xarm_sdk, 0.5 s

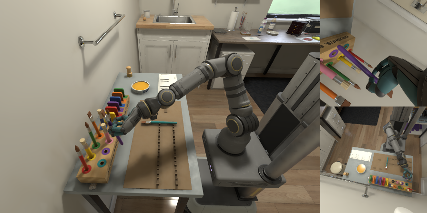R 600 128 187, 96 -12 -26, 12 99 0, 2, tips 14 28 90, 15 47 92, 6 37 53. Base. Camera 424 461 577, 1 -75 -66, -100 -2 1
arm.set_servo_cartesian([600.2, 128.3, 186.6, 179.5, 75.2, 172.5])
arm.set_gripper_position(18)
arm.move_thumb(14.3, 28.1, 90.0)
arm.move_index(15.4, 47.3, 91.8)
arm.move_middle(5.8, 37.5, 53.3)
base.move(0.0, 0.0, 0.0)

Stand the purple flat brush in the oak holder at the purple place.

arm.set_servo_cartesian([646.9, 140.3, 181.7, 164.1, 87.6, 156.1])
arm.set_gripper_position(0)
arm.move_thumb(14.8, 34.0, 87.7)
arm.move_index(16.4, 41.3, 89.0)
arm.move_middle(5.8, 37.1, 53.6)
